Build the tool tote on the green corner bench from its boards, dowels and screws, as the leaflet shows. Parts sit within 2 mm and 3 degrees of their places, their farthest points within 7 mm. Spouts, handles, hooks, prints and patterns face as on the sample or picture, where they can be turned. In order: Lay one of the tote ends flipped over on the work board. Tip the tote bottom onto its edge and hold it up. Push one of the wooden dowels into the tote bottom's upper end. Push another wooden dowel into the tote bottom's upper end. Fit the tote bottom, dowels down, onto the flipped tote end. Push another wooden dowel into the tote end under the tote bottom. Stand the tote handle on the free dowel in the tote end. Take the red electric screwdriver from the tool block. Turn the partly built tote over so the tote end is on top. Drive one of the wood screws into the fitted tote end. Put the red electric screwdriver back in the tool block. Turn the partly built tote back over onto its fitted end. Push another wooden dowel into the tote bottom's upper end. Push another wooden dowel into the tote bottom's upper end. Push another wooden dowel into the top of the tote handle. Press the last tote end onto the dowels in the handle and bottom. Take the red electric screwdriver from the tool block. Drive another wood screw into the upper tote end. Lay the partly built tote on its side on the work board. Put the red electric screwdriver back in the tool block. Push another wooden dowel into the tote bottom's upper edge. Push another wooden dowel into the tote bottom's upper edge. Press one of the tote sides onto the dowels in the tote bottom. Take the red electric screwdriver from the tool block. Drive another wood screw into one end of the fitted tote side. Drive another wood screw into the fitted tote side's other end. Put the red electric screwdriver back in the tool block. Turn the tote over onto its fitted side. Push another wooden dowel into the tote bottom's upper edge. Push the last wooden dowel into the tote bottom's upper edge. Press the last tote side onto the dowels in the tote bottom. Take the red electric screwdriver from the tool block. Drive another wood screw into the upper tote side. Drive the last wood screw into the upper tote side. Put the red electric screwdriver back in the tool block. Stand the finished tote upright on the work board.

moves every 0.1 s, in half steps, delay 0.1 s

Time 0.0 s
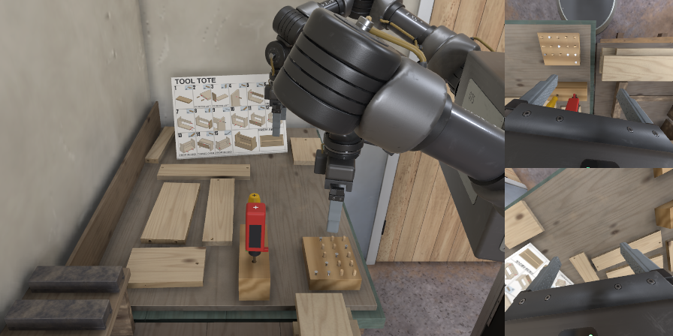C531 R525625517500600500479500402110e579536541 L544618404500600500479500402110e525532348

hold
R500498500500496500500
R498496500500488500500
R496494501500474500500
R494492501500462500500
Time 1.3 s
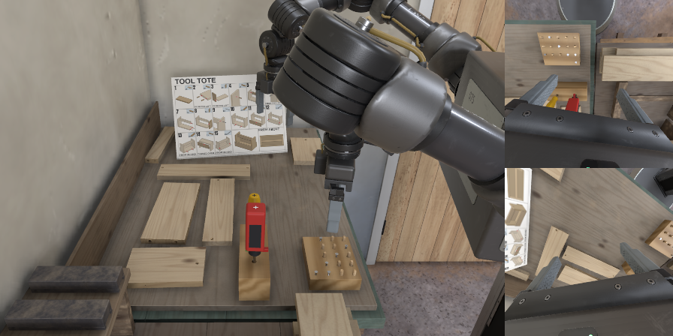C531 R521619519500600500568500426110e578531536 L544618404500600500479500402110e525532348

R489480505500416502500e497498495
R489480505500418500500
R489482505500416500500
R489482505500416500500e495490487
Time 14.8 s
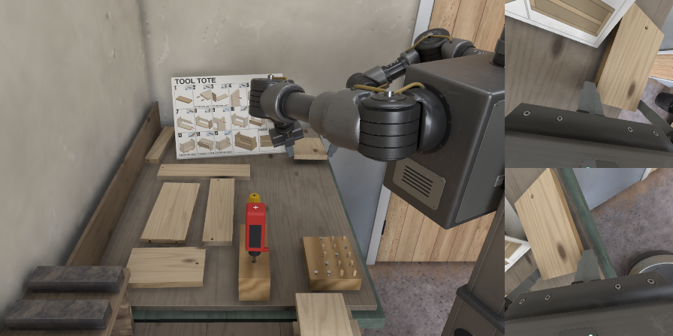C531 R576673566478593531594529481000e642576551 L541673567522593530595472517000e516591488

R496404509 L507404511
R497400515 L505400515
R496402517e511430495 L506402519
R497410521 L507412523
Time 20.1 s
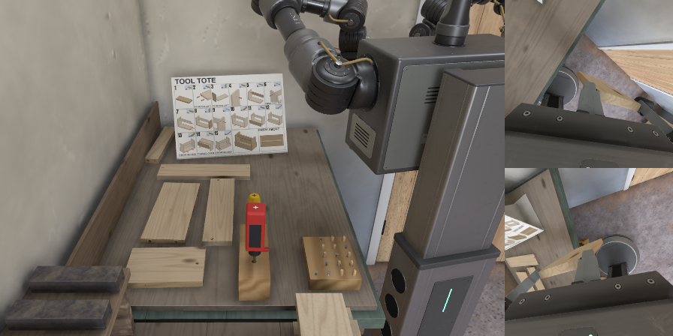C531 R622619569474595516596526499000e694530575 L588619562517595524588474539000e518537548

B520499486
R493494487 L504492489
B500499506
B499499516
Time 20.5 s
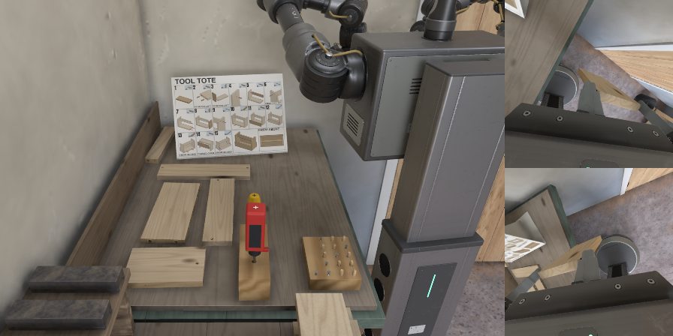C531 R626619578475595517596526493000e698530580 L591619573518596523590474535000e521537563

B500499525
L501500504 B500499535
B500499543
B500499551
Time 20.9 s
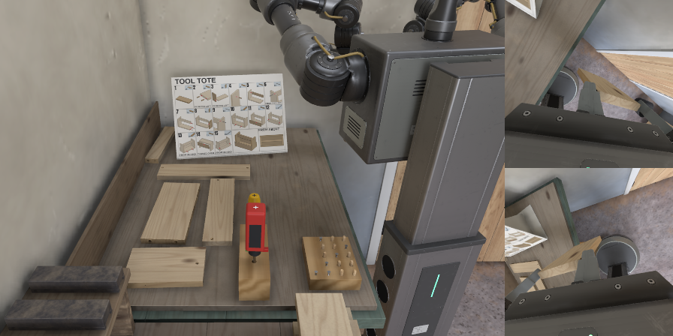C531 R618619578474595515596526501000e690530586 L584619570517595525588474541000e514536555

R493496495500498502500 B500499557
B500499563
B500499569
B500499573
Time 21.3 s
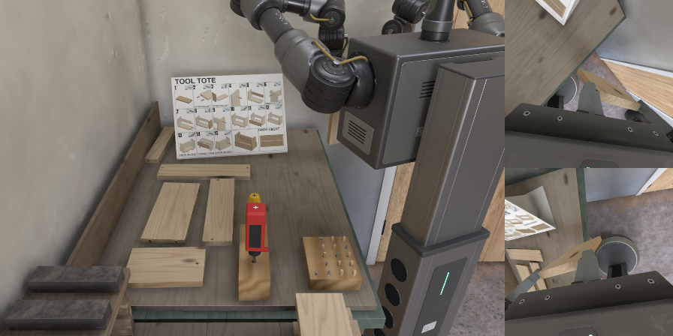C531 R602619577472595511595526515000e669530597 L570619564513595527581474553000e501536537

B501499577
B501499579
L504498499 B500499581
B500499580
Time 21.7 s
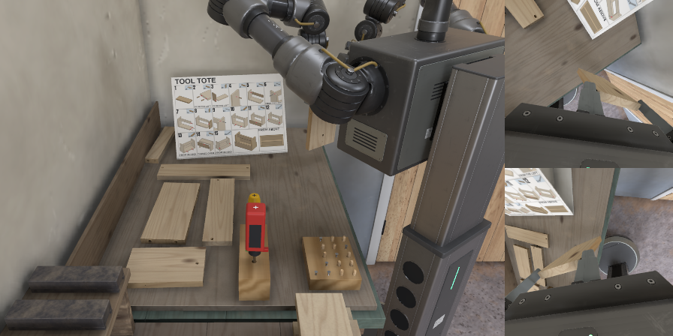C531 R576619571470595504588527539000e638530607 L548619550506595529564474572000e489536509

B501499577
R499498494 B501499575
B500499573
B500499568
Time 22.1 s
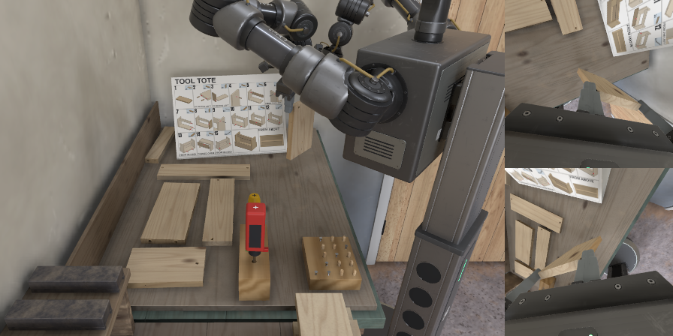C531 R553619558470595496576526559000e605530609 L531619531498595530545474585000e484537478

B501499562
B501499555
R502498498 B501499549
B501499539
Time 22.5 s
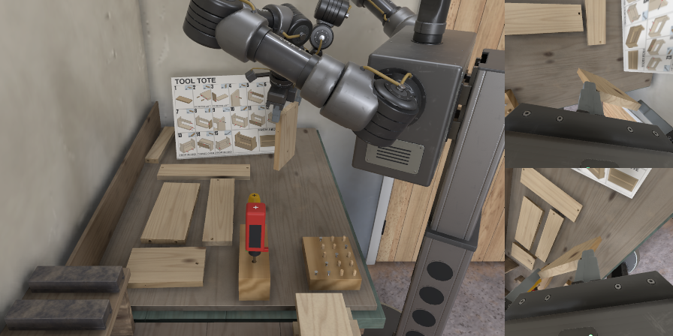C531 R539619546471595491565526572000e579530604 L522619516493595529530474592000e485537452

B501499531
R500498498 L503498505 B500499522
L503498505 B500499512
R502498498 L506498507 B498499506
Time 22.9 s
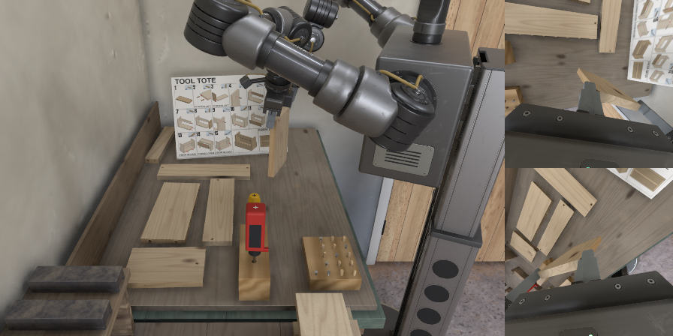C531 R531619537472595488555526579000e566530600 L517619504490595528518474595000e488537440

B489499511
B475499522
L505494497 B461498530
B451498536
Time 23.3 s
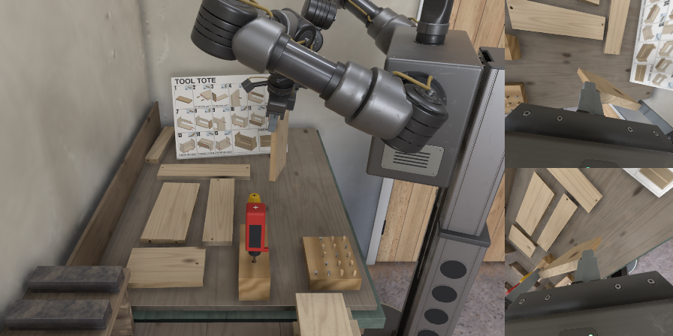C531 R530619533473595486552527581000e564530595 L518619500489596527514474596000e495537431

L514492497 B445498542
B443498545
B446498544
B454499537
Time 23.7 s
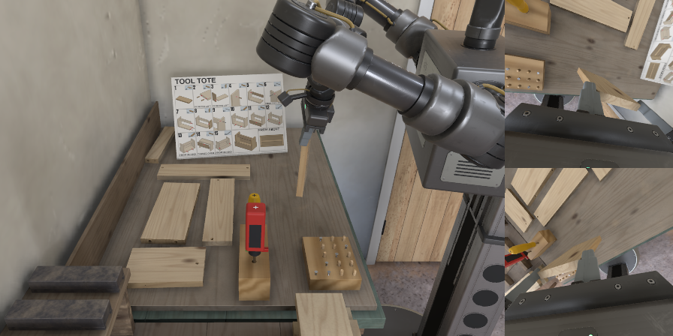C531 R547618510475595482538526589000e568530579 L541619475484595526498474596000e525537406

B465500527
B478501515
L496500509502500500500
hold
